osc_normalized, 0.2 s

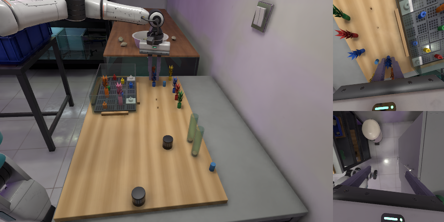R 460 -420 233, 0 0 -100, 0 -100 0, 128. L 443 625 66, 0 0 -100, -100 -4 0, 22. Base. Camera 542 -206 486, -3 81 -59, 100 8 6

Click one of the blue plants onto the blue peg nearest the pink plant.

[0.000, 0.000, 0.000, 0.000, 0.000, 0.000, -1.00, 0.000, 0.000, 0.114, 0.000, 0.000, 0.000, 0.98, 0.000, 0.000, 0.000]
